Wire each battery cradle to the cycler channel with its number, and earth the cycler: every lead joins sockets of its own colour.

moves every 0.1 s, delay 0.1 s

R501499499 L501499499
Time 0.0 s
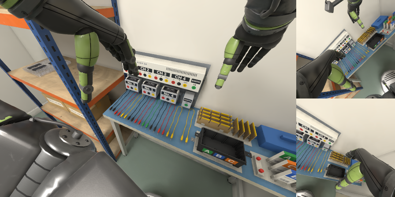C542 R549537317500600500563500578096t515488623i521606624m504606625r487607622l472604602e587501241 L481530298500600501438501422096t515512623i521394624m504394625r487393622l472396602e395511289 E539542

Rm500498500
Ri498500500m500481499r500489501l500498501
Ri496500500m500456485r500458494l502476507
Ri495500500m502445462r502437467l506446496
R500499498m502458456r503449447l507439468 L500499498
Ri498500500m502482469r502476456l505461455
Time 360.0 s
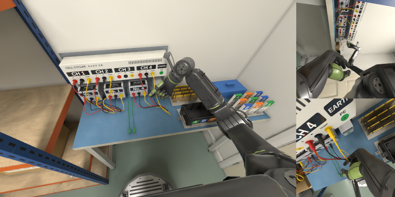C549 R502607350421553469530577557004t514534624i516561626m506544571r490540565l478540558e581597302 L444640235575434504492485401010t515466625i521441626m504441626r487440622l472438609e433609175 E491549

R482520476525461504500m500500502
R481520477525461507500l500499501
R481521478525461510500m500500501
R482521479524462513500
R482521480521462514500
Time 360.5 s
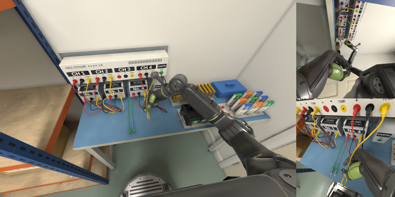C549 R494617338444567450477545586004t514534624i516561626m506544574r490540566l479539560e583603295 L444640235575434504492485401010t515466625i521441626m504441626r487440622l472438609e433609175 E491549

R481523482515459512500
R479524484509456509500
R479523489506454506500
R480522491505454504500
R482519494504455502500t501499501
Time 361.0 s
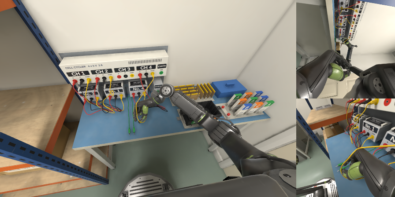C549 R483631328477573436411511544003t515534624i515561626m506544574r490540566l478539560e571605298 L444640235575434504492485401010t515466625i521441626m504441626r487440622l472438609e433609175 E491549

R485517498504459501500
R490516504503472501500
R494515508502487500500
R498509507
hold
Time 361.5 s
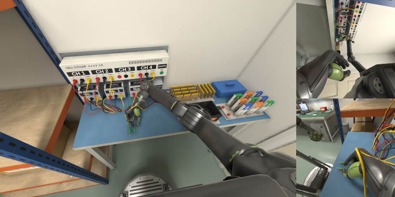C549 R478641327514576436401507487004t515533625i515561626m506544574r490540566l478539560e544596309 L444640235575434504492485401010t515466625i521441626m504441626r487440622l472438609e433609175 E491549

hold
hold
hold
hold
hold
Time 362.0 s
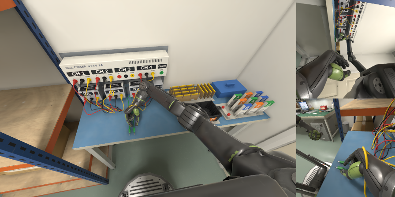C549 R477641328514576437401507487004t515533625i515561626m506544574r490540566l478539560e543595309 L444640235575434504492485401010t515466625i521441626m504441626r487440622l472438609e433609175 E491549

R502499501
hold
hold
hold
hold
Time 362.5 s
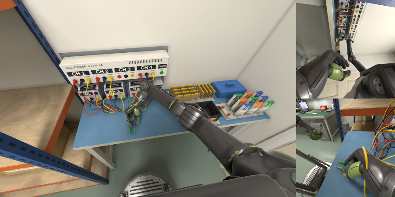C549 R478641328514576437401507487004t515533625i515561626m506544574r490540566l478539560e543595309 L444640235575434504492485401010t515466625i521441626m504441626r487440622l472438609e433609175 E491549

hold
R501502494500499500500
R502505490
R502509491
R501511496
R501511499
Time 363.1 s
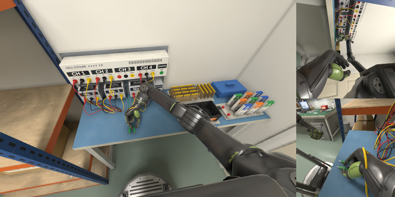C549 R478643326515577437401507486004t515533625i515561626m506544574r490540566l478539560e544598307 L444640235575434504492485401010t515466625i521441626m504441626r487440622l472438609e433609175 E491549

R500508500
R501505500
hold
hold
R502500500
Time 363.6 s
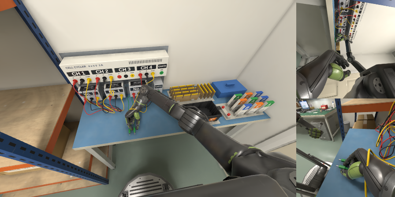C549 R478647326514576437401507486004t515533625i516559625m506544574r490540566l478539560e543598307 L444640235575434504492485401010t515466625i521441626m504441626r487440622l472438609e433609175 E491549

Rt499507499i500496500
R501499500t500507499
Ri501494500
R501500500t501505498i501494498r500500499
Rt501512496i502487495m500500497r500500497l501501498
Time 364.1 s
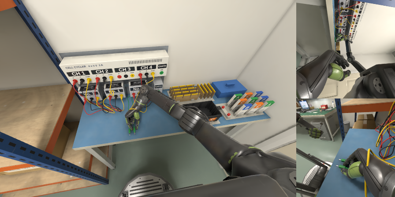C549 R478647325515576437401507486000t515536625i516559626m506544574r490540566l478539560e543598307 L444640235575434504492485401010t515466625i521441626m504441626r487440622l472438609e433609175 E491549

Rt502519492i503481491
Rt501514495i502486494m500500497r500500497l501501497
Rt501509497i502492497m500500497r500500497
Rm500500497r500500497l501500498
Rm500500497r500500497l500500498
